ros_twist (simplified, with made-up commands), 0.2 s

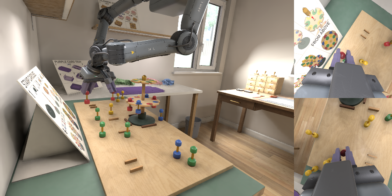R 259 -228 112, -24 48 -84, 90 45 0, 19. L 450 -47 162, 22 -49 -85, -92 -39 -1, 19. Base. Camera 572 731 335, -50 -83 -25, -87 50 6

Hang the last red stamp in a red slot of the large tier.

right_twist: {linear: {x: -0.035, y: 0.113, z: 0.027}, angular: {x: -0.01, y: 0.00, z: -0.26}}
right_gripper: {position: 0.000}
left_twist: {linear: {x: -0.073, y: 0.176, z: 0.048}, angular: {x: 0.03, y: 0.02, z: -0.23}}
left_gripper: {position: 0.000}
cmd_vel: {linear: {x: 0.000, y: 0.000}, angular: {z: 0.00}}
